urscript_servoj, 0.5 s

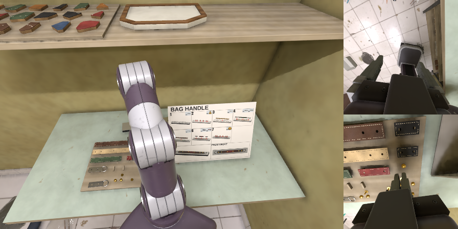R joints 46 23 29 122 2 6 6, 249 -381 47, 0 1 -100, -80 -59 0, 7. L joints 5 10 18 115 0 37 -5, 381 218 182, 0 0 -100, 0 -100 0, 94. Torso joints 719. Base. Head -64 47. Camera -23 -73 775, 30 -62 -73, -90 -44 0
servoj([0.7962, 0.4062, 0.5109, 2.1298, 0.0333, 0.0994, 0.1047]) # right
rq_move(235) # right
servoj([0.0932, 0.1716, 0.3192, 2.0116, 0.0004, 0.6405, -0.0936]) # left
rq_move(0) # left
set_torso([0.719])
set_base([0.000, 0.000, 0.0000])
set_head([-1.1138, 0.8149])

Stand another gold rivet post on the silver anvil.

servoj([0.7876, 0.3978, 0.5377, 2.1556, 0.0435, 0.0578, 0.1031]) # right
rq_move(232) # right
set_base([0.000, 0.000, -0.0002])
